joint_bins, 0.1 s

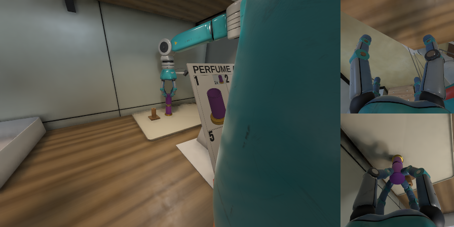R joints 60 90 -71 81 -80 77 107, 431 -587 120, 0 -2 -100, 23 97 -2, 26, tips 0 -20 122, 20 0 122, 0 20 122, -20 0 122. L joints 82 43 -68 123 -89 93 6, 335 105 165, 0 0 -100, 0 -100 0, 126, tips 0 73 123, 73 0 123, 0 -73 123, -73 0 123. Torso joints 481. Base. Head -60 23. Camera 123 -80 260, 47 -79 -39, -86 -51 0

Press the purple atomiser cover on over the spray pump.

128 128 128 128 128 128 128 23 128 128 128 128 128 128 128 128 128 128 128 128 128 128 128 128 128 128 128 255 128 128 128 128 128 128 128 128 128 128 128 128 128 128 128 128 128 128
